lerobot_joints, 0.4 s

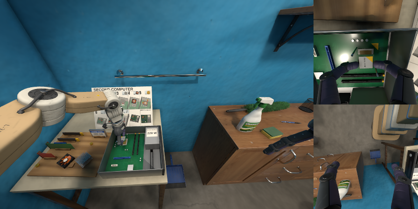R joints 158 49 -134 122 -81 39 59, 299 -364 1109, 0 0 -100, 0 100 0, 126, tips 0 -74 146, 0 74 147. L joints 90 21 -115 66 -65 9 -33, 471 263 824, 1 0 -100, 98 17 0, 31, tips 0 25 130, 0 -23 130. Torso joints 511. Base. Camera 107 9 1394, 79 9 -61, 11 -99 0
{"right_j1.pos": 158.2, "right_j2.pos": 49.5, "right_j3.pos": -133.6, "right_j4.pos": 122.0, "right_j5.pos": -81.5, "right_j6.pos": 39.3, "right_j7.pos": 59.2, "right_grip.pos": 100, "right_thumb_x.pos": 0.0, "right_thumb_y.pos": -74.4, "right_thumb_z.pos": 146.1, "right_index_x.pos": 0.0, "right_index_y.pos": 73.7, "right_index_z.pos": 146.7, "left_j1.pos": 89.9, "left_j2.pos": 21.3, "left_j3.pos": -115.1, "left_j4.pos": 66.2, "left_j5.pos": -65.5, "left_j6.pos": 8.8, "left_j7.pos": -32.8, "left_grip.pos": 25, "left_thumb_x.pos": 0.0, "left_thumb_y.pos": 24.8, "left_thumb_z.pos": 129.8, "left_index_x.pos": 0.0, "left_index_y.pos": -22.9, "left_index_z.pos": 130.1, "t1.pos": 510.6, "forward.pos": 0.0, "left.pos": 0.0, "turn_left.pos": 0.0}

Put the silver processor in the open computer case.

{"right_j1.pos": 158.2, "right_j2.pos": 49.5, "right_j3.pos": -133.6, "right_j4.pos": 122.0, "right_j5.pos": -81.5, "right_j6.pos": 39.3, "right_j7.pos": 59.3, "right_grip.pos": 100, "right_thumb_x.pos": 0.0, "right_thumb_y.pos": -74.4, "right_thumb_z.pos": 146.1, "right_index_x.pos": 0.0, "right_index_y.pos": 73.6, "right_index_z.pos": 146.8, "left_j1.pos": 86.4, "left_j2.pos": 19.9, "left_j3.pos": -116.2, "left_j4.pos": 62.7, "left_j5.pos": -62.5, "left_j6.pos": 7.8, "left_j7.pos": -34.4, "left_grip.pos": 13, "left_thumb_x.pos": 0.0, "left_thumb_y.pos": 21.2, "left_thumb_z.pos": 128.5, "left_index_x.pos": 0.0, "left_index_y.pos": -18.1, "left_index_z.pos": 128.6, "t1.pos": 510.6, "forward.pos": 0.0, "left.pos": 0.0, "turn_left.pos": 0.0}
